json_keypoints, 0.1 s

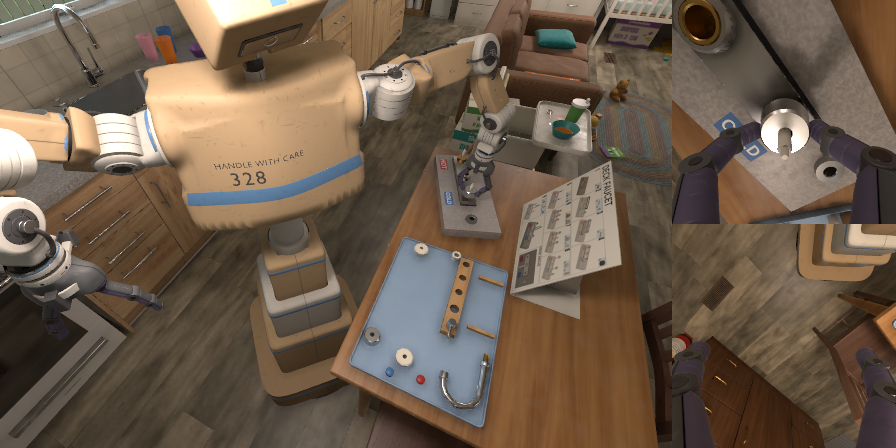R 296 -336 1163, 0 0 -100, 0 100 0, 126, tips 0 -74 146, 0 74 147. L -26 678 840, 1 -1 -100, 85 52 0, 39, tips 0 29 145, 0 -26 146. Base. Camera 639 -44 1663, -62 19 -76, 32 95 -2
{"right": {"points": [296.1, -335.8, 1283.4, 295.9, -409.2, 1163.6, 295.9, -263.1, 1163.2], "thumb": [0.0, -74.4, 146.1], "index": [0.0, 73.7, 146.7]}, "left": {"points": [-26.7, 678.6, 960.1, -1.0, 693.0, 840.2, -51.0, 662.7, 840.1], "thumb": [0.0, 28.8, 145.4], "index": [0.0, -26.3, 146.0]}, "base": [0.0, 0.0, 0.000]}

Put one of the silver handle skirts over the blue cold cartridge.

{"right": {"points": [296.1, -335.9, 1283.4, 295.9, -409.1, 1163.6, 295.9, -263.0, 1163.3], "index": [0.0, 73.6, 146.8]}, "left": {"points": [-27.2, 678.1, 955.5, -7.8, 688.7, 835.6, -45.3, 665.9, 835.5], "thumb": [0.0, 10.3, 139.5], "index": [0.0, 0.4, 136.0]}, "base": [-0.1, -0.1, 0.000]}
